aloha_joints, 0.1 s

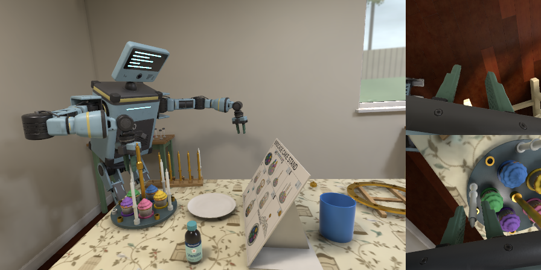R joints 108 60 -91 123 -95 87 -38, 407 -261 160, -1 1 -100, 98 21 -1, 26. L joints 105 79 -89 62 88 -77 -107, 448 708 152, 8 9 -99, 100 -1 8, 40. Torso joints 434. Base. Camera 1247 -778 470, -61 77 -19, 79 61 -6
[1.841, 1.377, -1.554, 1.085, 1.542, -1.348, -1.863, 0.36, 1.886, 1.045, -1.589, 2.155, -1.653, 1.511, -0.665, 0.24, 0.434, 0.000, 0.000, 0.000]

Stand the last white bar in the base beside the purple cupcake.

[1.841, 1.377, -1.554, 1.085, 1.543, -1.348, -1.863, 0.36, 1.916, 1.047, -1.563, 2.162, -1.612, 1.546, -0.663, 0.24, 0.434, 0.000, 0.000, 0.000]
